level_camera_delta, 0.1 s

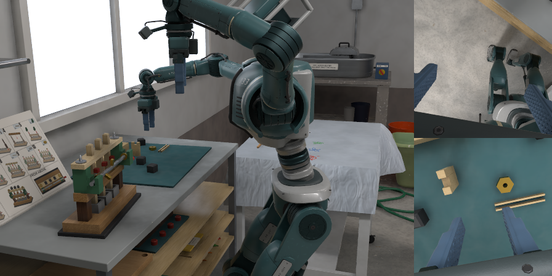R -253 486 2006, 0 100 0, 28 0 96, 48. L -70 193 1235, 0 100 0, 0 0 100, 110. Base. Camera 613, -1 26 97, 100 2 0

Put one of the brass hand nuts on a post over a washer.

R504527539501508500500 L500500500 B500500500
